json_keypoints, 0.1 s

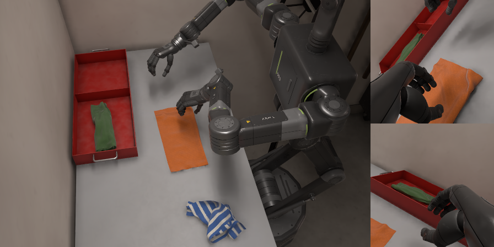R 499 -292 151, 32 42 -85, 89 16 42, 35, tips 15 22 125, 21 72 126, 4 72 126, -13 72 121, -28 74 109. L 390 -115 92, 6 -2 -100, -93 37 -6, 35, tips 15 -22 124, 21 -72 125, 4 -72 125, -12 -73 122, -28 -74 109. Base. Camera 555 841 1234, -9 -61 -79, -99 15 0
{"right": {"points": [460.7, -342.1, 252.9, 475.0, -296.3, 139.5, 523.9, -287.4, 162.5], "thumb": [14.9, 21.9, 124.7], "index": [21.2, 71.5, 125.5], "middle": [4.3, 71.8, 125.5], "ring": [-12.6, 71.5, 121.2], "little": [-27.8, 73.6, 109.4]}, "left": {"points": [382.9, -112.8, 211.3, 364.7, -104.8, 89.8, 416.0, -125.1, 93.3], "thumb": [15.0, -21.7, 124.1], "index": [20.8, -71.9, 125.1], "middle": [3.8, -71.8, 125.0], "ring": [-12.3, -72.7, 122.1], "little": [-27.8, -74.1, 109.3]}, "base": [0.0, 0.0, 0.000]}

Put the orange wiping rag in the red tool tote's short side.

{"right": {"points": [473.5, -358.9, 250.3, 482.7, -296.7, 144.5, 532.3, -289.8, 167.1], "thumb": [15.0, 21.9, 124.7], "index": [20.9, 72.2, 125.2], "middle": [4.3, 72.1, 125.3], "ring": [-12.6, 71.6, 121.2], "little": [-27.4, 72.9, 109.4]}, "left": {"points": [379.7, -135.8, 202.1, 362.3, -128.8, 80.4, 413.6, -149.1, 84.5], "thumb": [15.2, -21.8, 123.9], "index": [20.8, -72.0, 125.1], "middle": [3.8, -72.4, 124.9], "ring": [-12.3, -72.8, 122.1], "little": [-27.8, -74.2, 109.3]}, "base": [0.0, 0.1, 0.000]}
